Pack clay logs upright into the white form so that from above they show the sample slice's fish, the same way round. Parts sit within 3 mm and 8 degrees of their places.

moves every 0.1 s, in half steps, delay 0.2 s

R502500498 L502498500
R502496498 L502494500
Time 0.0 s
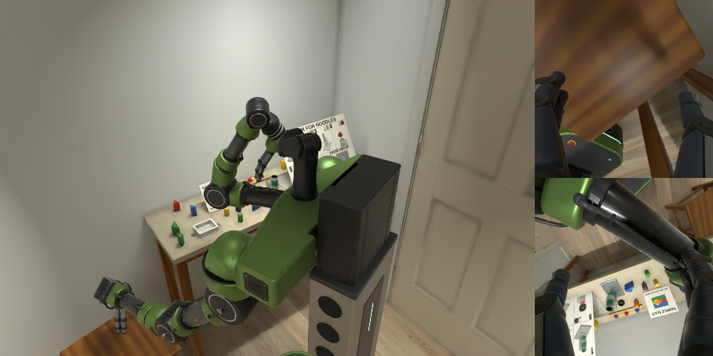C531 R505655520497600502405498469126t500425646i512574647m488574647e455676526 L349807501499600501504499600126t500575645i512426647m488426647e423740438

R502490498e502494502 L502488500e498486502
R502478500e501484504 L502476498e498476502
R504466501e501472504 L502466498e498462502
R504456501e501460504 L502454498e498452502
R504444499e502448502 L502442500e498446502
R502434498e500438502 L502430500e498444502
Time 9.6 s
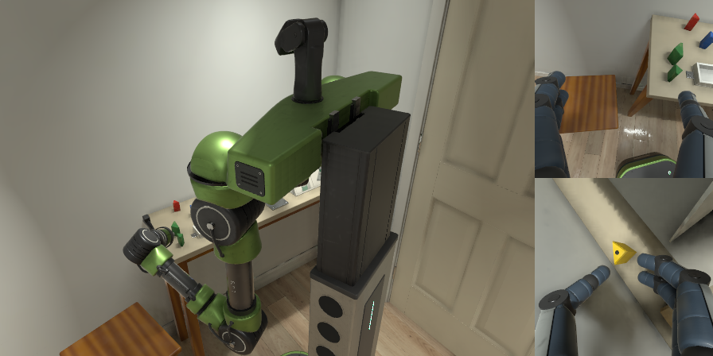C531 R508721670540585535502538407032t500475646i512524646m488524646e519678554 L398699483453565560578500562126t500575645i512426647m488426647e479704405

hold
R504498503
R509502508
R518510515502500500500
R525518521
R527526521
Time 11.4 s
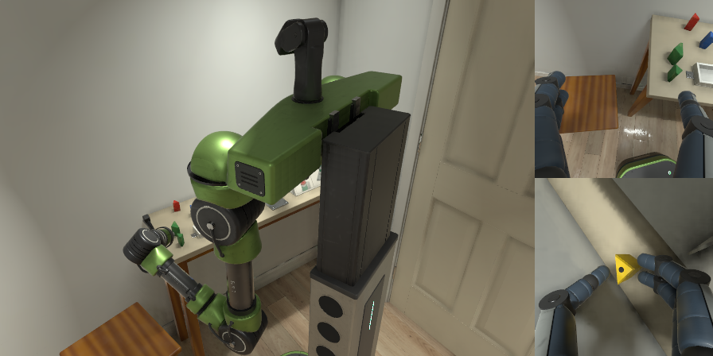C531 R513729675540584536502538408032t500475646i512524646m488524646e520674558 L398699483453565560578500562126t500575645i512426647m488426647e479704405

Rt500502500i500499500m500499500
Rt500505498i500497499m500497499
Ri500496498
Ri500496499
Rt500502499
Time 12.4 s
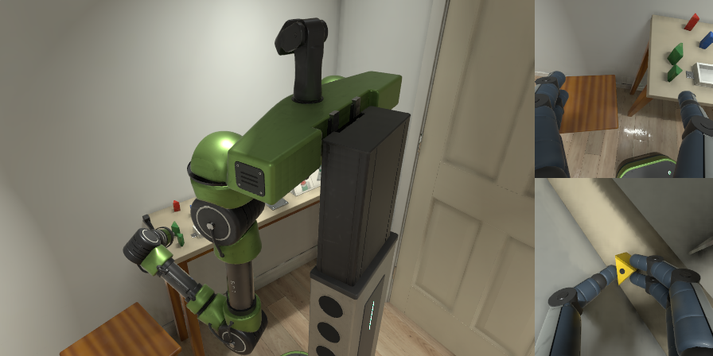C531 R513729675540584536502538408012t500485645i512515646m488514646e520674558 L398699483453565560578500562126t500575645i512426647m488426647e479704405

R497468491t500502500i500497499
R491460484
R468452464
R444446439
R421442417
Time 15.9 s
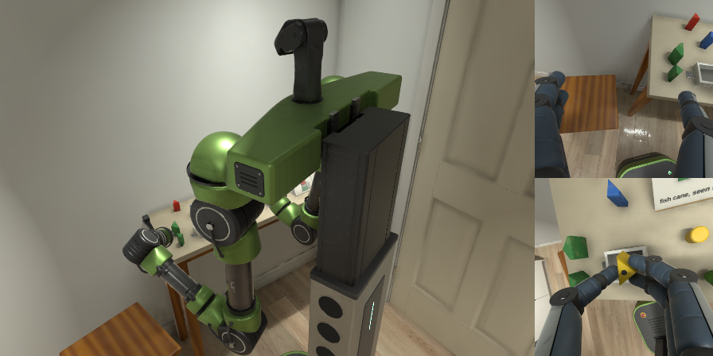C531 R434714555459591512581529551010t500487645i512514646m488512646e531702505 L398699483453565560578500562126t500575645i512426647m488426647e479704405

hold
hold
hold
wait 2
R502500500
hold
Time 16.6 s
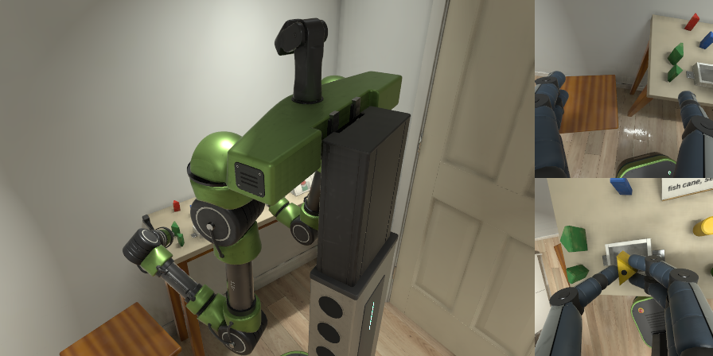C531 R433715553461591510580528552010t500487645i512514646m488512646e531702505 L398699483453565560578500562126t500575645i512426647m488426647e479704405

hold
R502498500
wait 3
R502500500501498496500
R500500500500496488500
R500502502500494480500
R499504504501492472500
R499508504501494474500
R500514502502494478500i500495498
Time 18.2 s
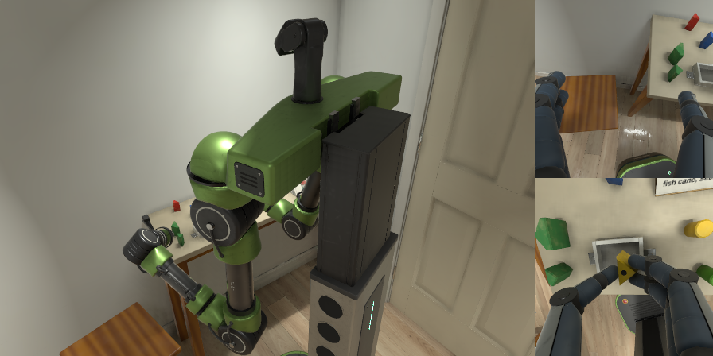C531 R433719553478597509581513557009t500487645i512513646m488512646e523700510 L398699483453565560578500562126t500575645i512426647m488426647e479704405

R502532500
R502524500
R502518500
hold
hold
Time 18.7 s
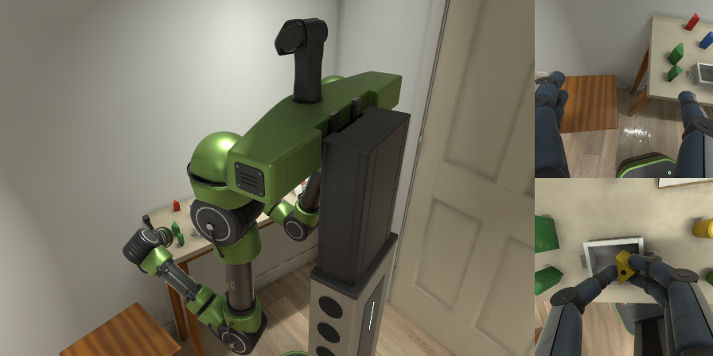C531 R433726554479597509581513557010t500486645i512513646m488512646e525701509 L398699483453565560578500562126t500575645i512426647m488426647e479704405

hold
R502500498
hold
hold
R502502498t500501500i500498500
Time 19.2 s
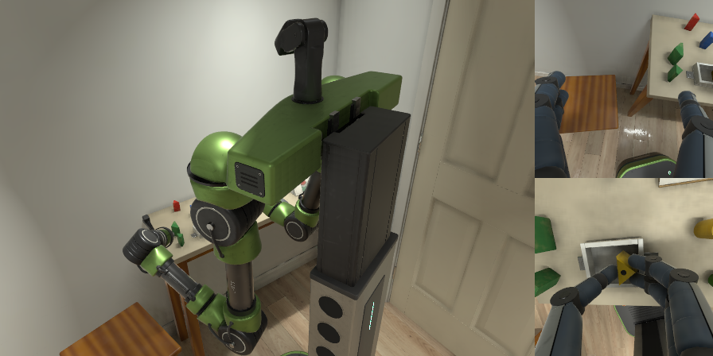C531 R433727554478597509581513557010t500486645i512513646m488512646e525701508 L398699483453565560578500562126t500575645i512426647m488426647e479704405

R502504498t500499500i500499500m500500501
R502506498t500498500i500502500m500502500
Rt500497500i500503500m500503500
R500498500t500497500i500504500m500504500
R500486500m500503500
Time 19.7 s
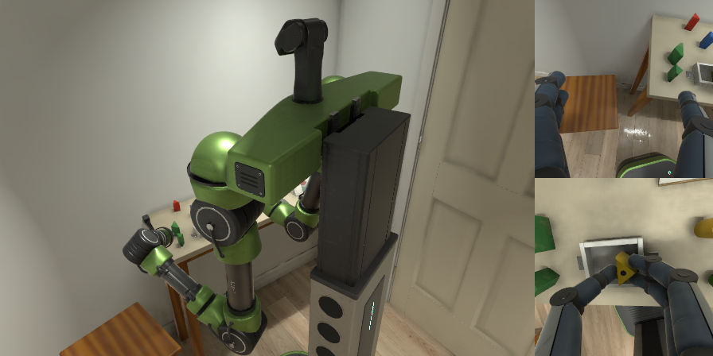C531 R434728554478597509581513557012t500485646i512514646m488513646e525701508 L398699483453565560578500562126t500575645i512426647m488426647e479704405

R500472500t500498500
R502460498m500502500
R502452498
R502450498
R502456498
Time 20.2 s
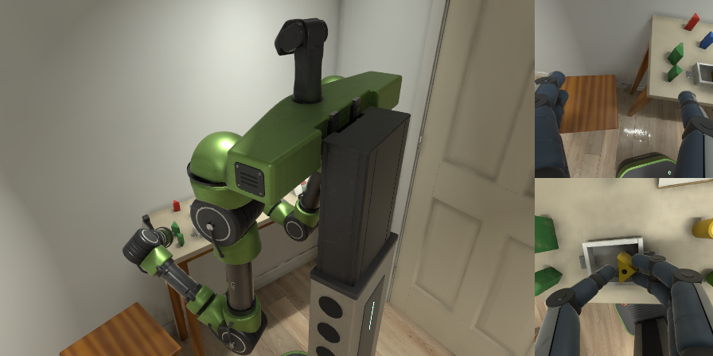C531 R433725554478597509581513557019t500481646i512517646m488516646e525701509 L398699483453565560578500562126t500575645i512426647m488426647e479704405

R500464500
hold
hold
R502496498
hold
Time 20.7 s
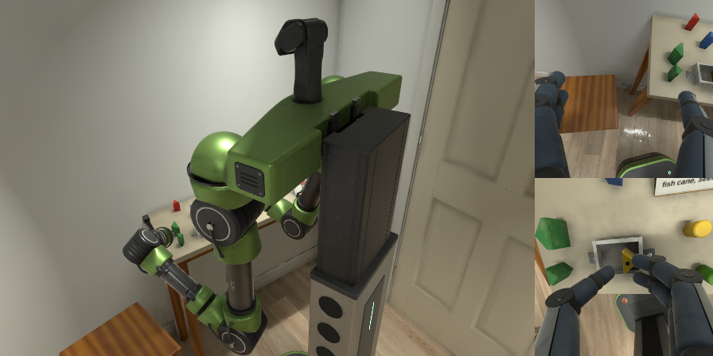C531 R433717554478597509581513557020t500481646i512518646m488518646e523700510 L398699483453565560578500562126t500575645i512426647m488426647e479704405

hold
R493496484506492503500t500496500i500504500m500504500
R479494470513482508500t500491500i500509500m500509500
R464494449527464517500
R453496435538446525500
R446500426544430536500
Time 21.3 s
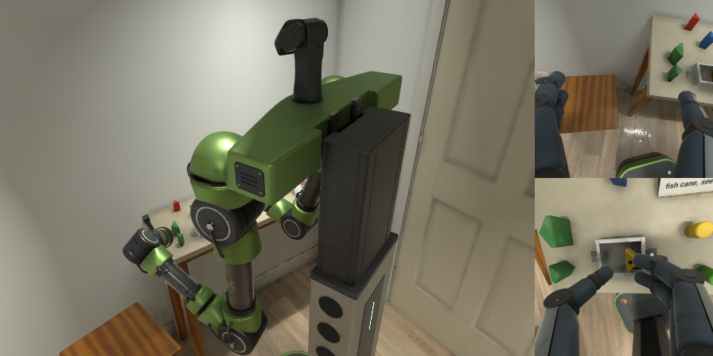C531 R432717552477597511579512560026t500478646i512521646m488521646e523700510 L398699483453565560578500562126t500575645i512426647m488426647e479704405

R445504421547422545500
R445508421542420552500
R446510426535424553500
R453512435525438545500
R460510448516454533500
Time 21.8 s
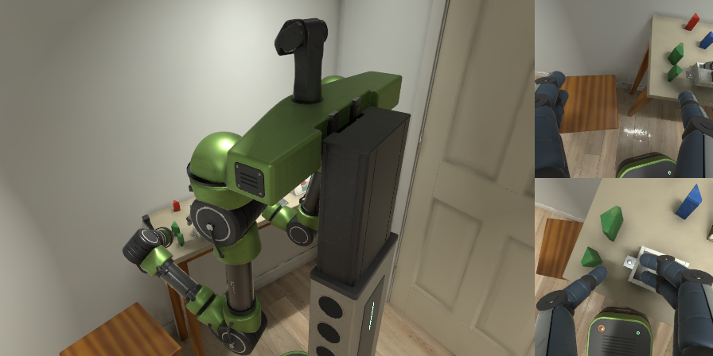C531 R421717539448583520543505590037t500472646i512526647m488526646e528702503 L398699483453565560578500562126t500575645i512426647m488426647e479704405

R475508467509472520500
R487504481
hold
R501498496500498502500
R502498498
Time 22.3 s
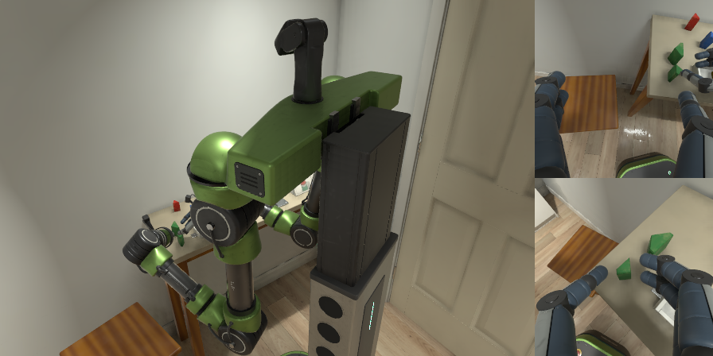C531 R413719529427567510512500599037t500472646i512526647m488527646e530702502 L398699483453565560578500562126t500575645i512426647m488426647e479704405

hold
R502500500
R500506500
R498514502
R494526501
R489538502500498500500
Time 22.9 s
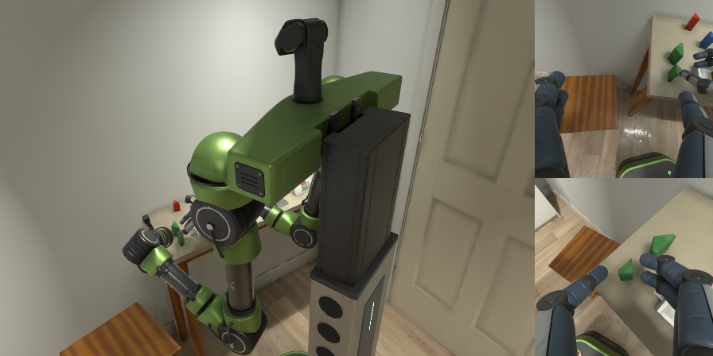C531 R413719529426567509512500599037t500472646i512526647m488527646e530702502 L398699483453565560578500562126t500575645i512426647m488426647e479704405

R487546502
R486546502
R488538500
R492530499
hold
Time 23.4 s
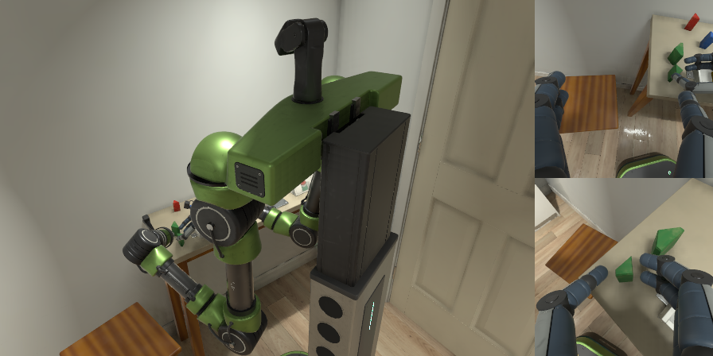C531 R411726529426567508511500599037t500472646i512526647m488527646e529702502 L398699483453565560578500562126t500575645i512426647m488426647e479704405

hold
R500502500
hold
hold
hold
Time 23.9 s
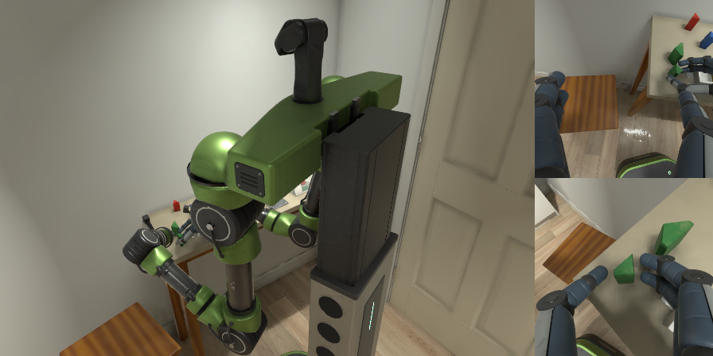C531 R409730529426567508511500599037t500472646i512526647m488527646e529702502 L398699483453565560578500562126t500575645i512426647m488426647e479704405

Rt500505500i500496500m500497500
Rt500511500i500489500m500489500
Rt500504499i500497500m500498500
Rt500503500i500498500m500499500
Rt500504500i500496500m500495500
Rm500496500
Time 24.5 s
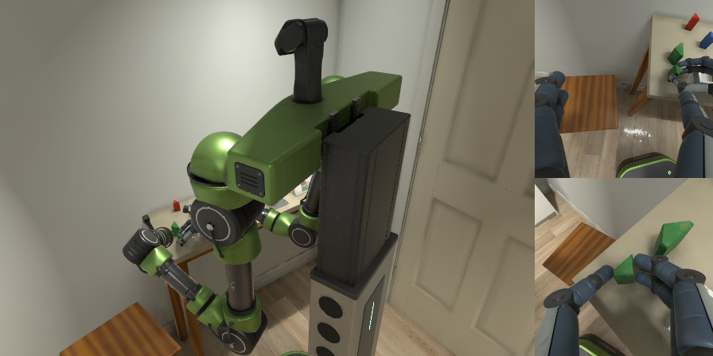C531 R409730529426567508511500599025t500479645i512520647m488521646e528702502 L398699483453565560578500562126t500575645i512426647m488426647e479704405

Rm500495500
Rt500502499i500499499m500500499
Rt500505498i500497499m500497499
Rt500506498
Ri500495498m500496499
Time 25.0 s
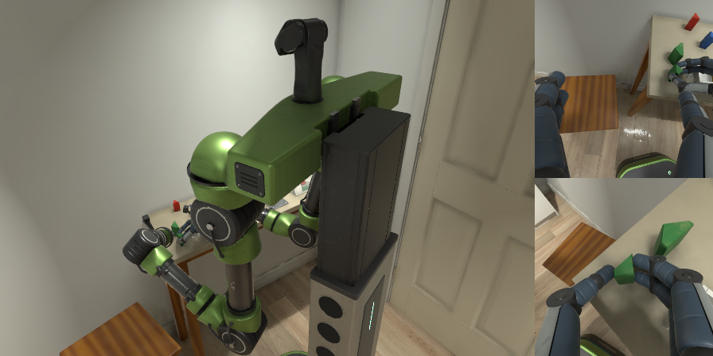C531 R409730529426567508511500599020t500482646i512518647m488519646e528702502 L398699483453565560578500562126t500575645i512426647m488426647e479704405

hold
Rm500495499
hold
hold
R504488501
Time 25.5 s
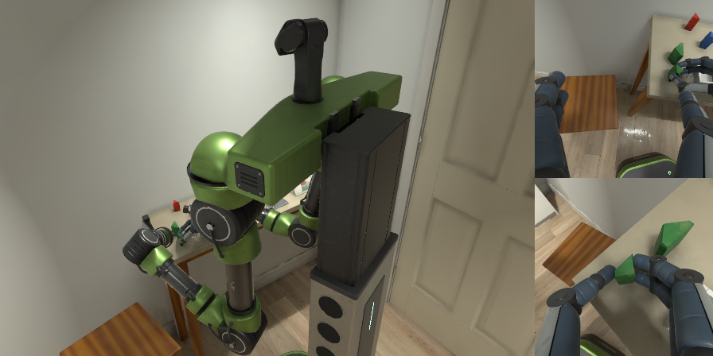C531 R409730529426567508511500599019t500483645i512518646m488519646e528702502 L398699483453565560578500562126t500575645i512426647m488426647e479704405

R508478501500502500500
R520462512500512500500
R535448522498528500500
R553436536500552500500
R567432544498572500500 L502498498
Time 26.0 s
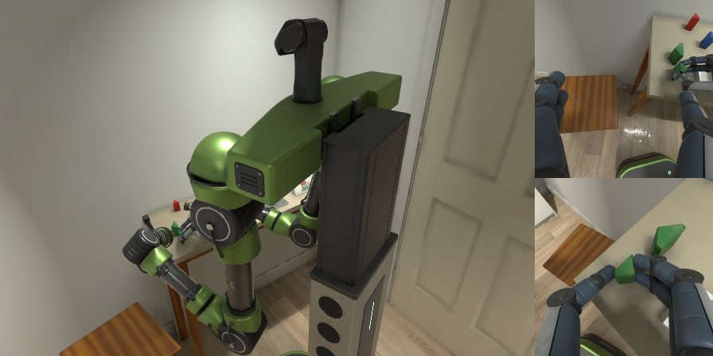C531 R411727530427567510514500599019t500483645i512518646m488519647e529702502 L398699483453565560578500562126t500575645i512426647m488426647e479704405

R578438552500588500500
R585450558500594500500
R587466560500590502500
R583480559500580502500
R570492551500560502500
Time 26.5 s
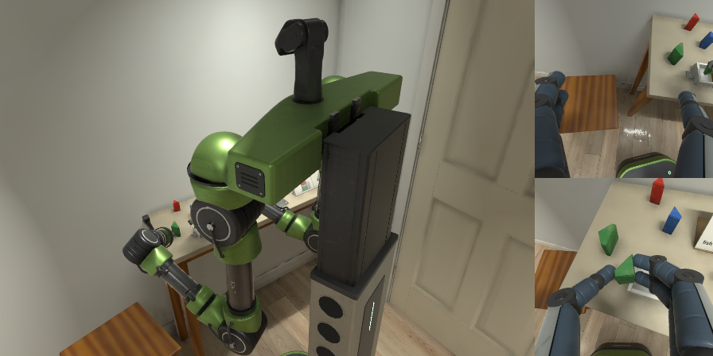C531 R425716541442568545561500579019t500483645i512518646m488519647e541704496 L398699483453565560578500562126t500575645i512426647m488426647e479704405

R554498540500542500500
R534500524502524500500
hold
hold
hold
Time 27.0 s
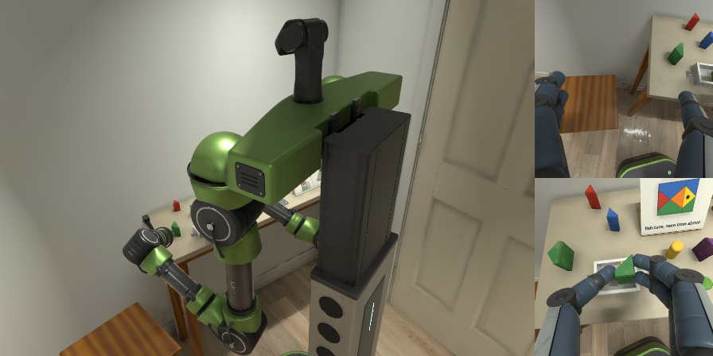C531 R437714550460568561584501554019t500483645i512518646m488519647e548703492 L398699483453565560578500562126t500575645i512426647m488426647e479704405

hold
R502504498498500500500
R502510498
R502516498498498498500
R502520498
R500530498
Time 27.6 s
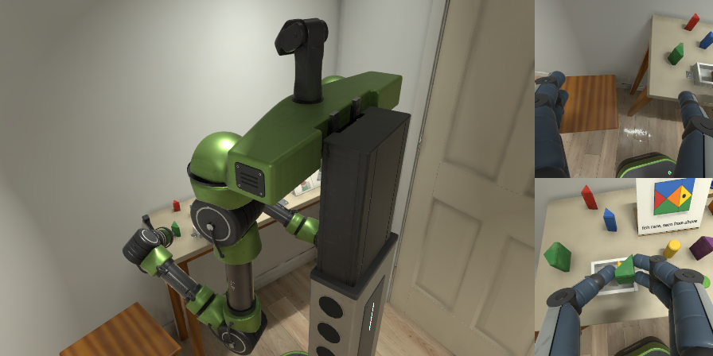C531 R437715550461568562585501553019t500483645i512518646m488519647e549703492 L398699483453565560578500562126t500575645i512426647m488426647e479704405

R500538500
R498544500
R500548500
R502544498
R502538498
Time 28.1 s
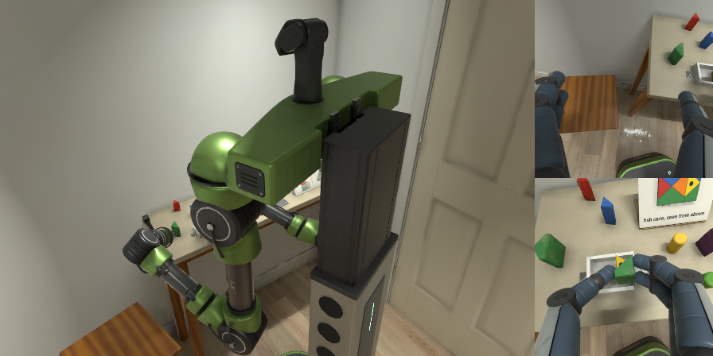C531 R437721550461569561584500554019t500483645i512518646m488519647e550703491 L398699483453565560578500562126t500575645i512426647m488426647e479704405

R502528498
R502520498
R502512498
hold
hold
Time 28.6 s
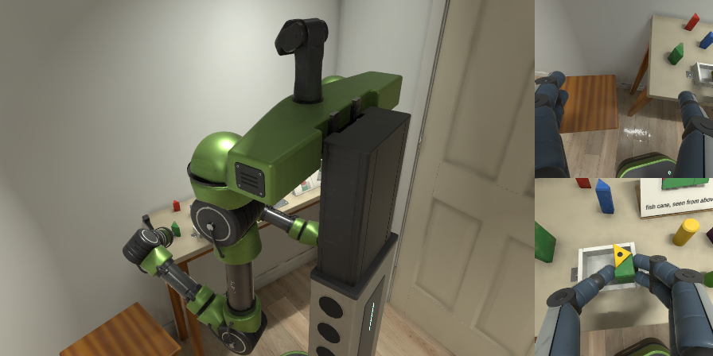C531 R437728550461569561584500554019t500483645i512518646m488519647e551703491 L398699483453565560578500562126t500575645i512426647m488426647e479704405

hold
Rt500502499i500498500m500498499
Rt500500501i500499500m500500501
Rt500498500i500502500m500502500
Rt500497500i500503500m500503500
Rt500497499i500504500m500504500
Ri500502500
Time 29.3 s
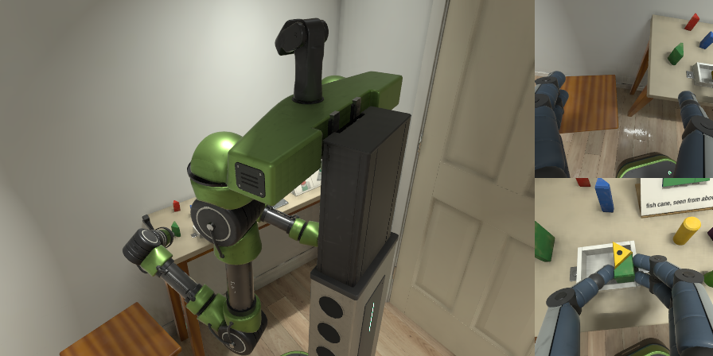C531 R437729550461569561584500554021t500481646i512519647m488519647e552703491 L398699483453565560578500562126t500575645i512426647m488426647e479704405

R502502498m500505501
Rm500505501
Rm500506501
hold
R502498500m500506501
R502490500t500499500m500503501
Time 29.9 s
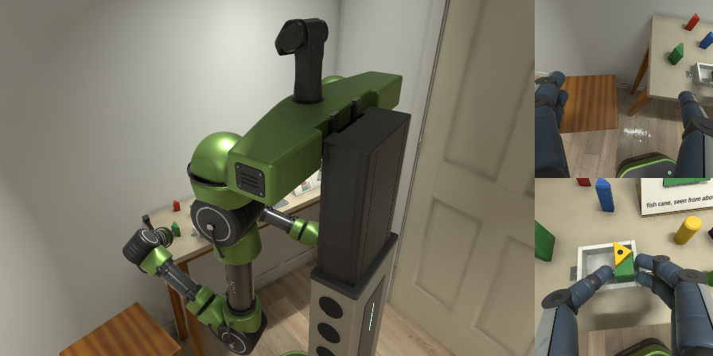C531 R437729550461569561584500554026t500478645i512522646m488521646e552703491 L398699483453565560578500562126t500575645i512426647m488426647e479704405

R502474500m500498500
R502460498t500499500
R502448498m500497500
R500438498
R500442500
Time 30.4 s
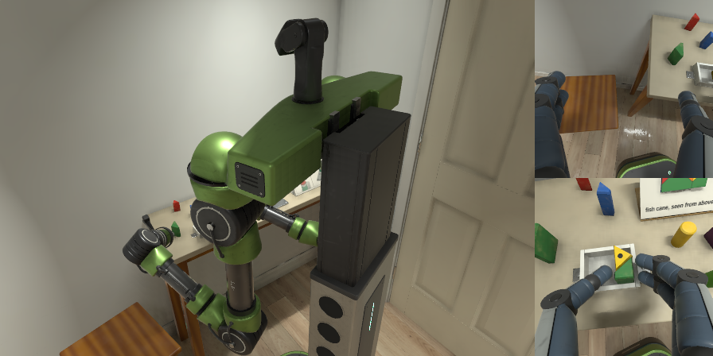C531 R437726550461569561584500554028t500477645i512522646m488524647e551703491 L398699483453565560578500562126t500575645i512426647m488426647e479704405

R500452500i500501500
R502466500
hold
hold
hold
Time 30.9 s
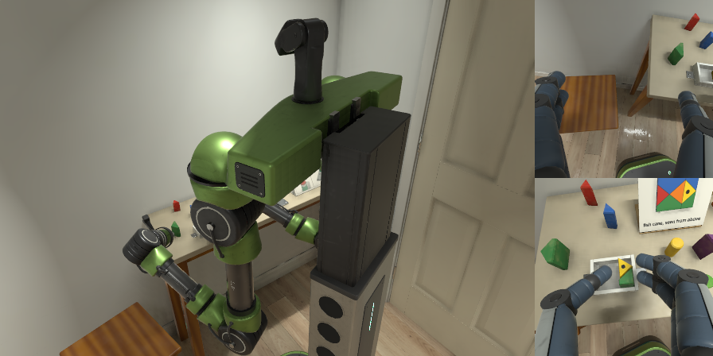C531 R437716550461569561584500554028t500477645i512522647m488522647e549703492 L398699483453565560578500562126t500575645i512426647m488426647e479704405

hold
R502484498 L505498517500502500500t500496500i500504500m500504500
R507466497 L507496540t500488500i500512500m500512500
R511436496502500502500 L513494573500506500500t500488500i500512500m500512500
R515410495504498503500 L519494601500508500500t500489500i500511500m500511500
R519384493506498503500 L524496626500512500500t500489500i500511500m500511500
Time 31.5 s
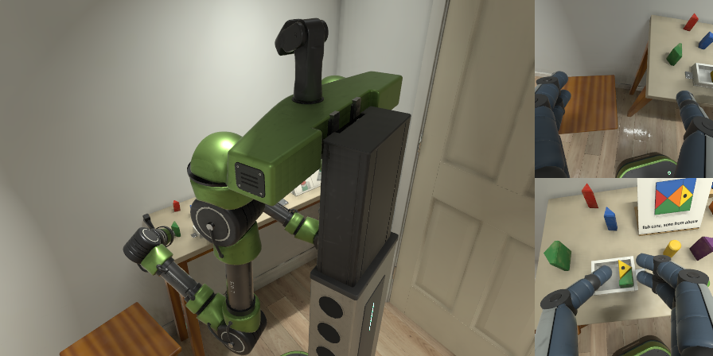C531 R437714550461569561584500554028t500477645i512522647m488522647e548703492 L399699485453565560578500562122t500570646i512431647m488431647e478704405

R524368492506498503500 L528500643500514500500t500489500i500511500m500511500
R530366491506498503500 L528506653500516500500t500489500i500511500m500511500
R532380491506498503500 L529512655500518500500t500489500i500511500m500511500
R534408492 L529520655500520500500t500489500i500511500m500511500
R532436491 L530526654498520500500t500489500i500511500m500511500
